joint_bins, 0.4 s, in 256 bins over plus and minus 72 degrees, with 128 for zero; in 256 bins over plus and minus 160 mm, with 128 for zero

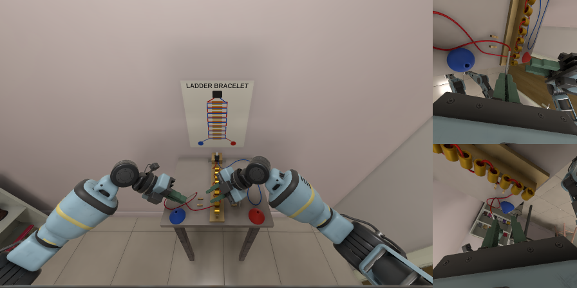R joints 53 23 -51 104 71 -71 106, 425 17 127, 0 70 -71, -77 -45 -45, 25. L joints 42 40 -35 112 82 -77 42, 408 125 130, -1 -69 -72, -4 -72 69, 3. Torso joints 488. Base. Head 0 40. Camera 138 0 620, 77 0 -64, 0 -100 0

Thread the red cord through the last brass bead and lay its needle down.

130 119 123 119 123 131 120 59 129 120 123 125 122 131 133 1 128 128 128 128 128 128
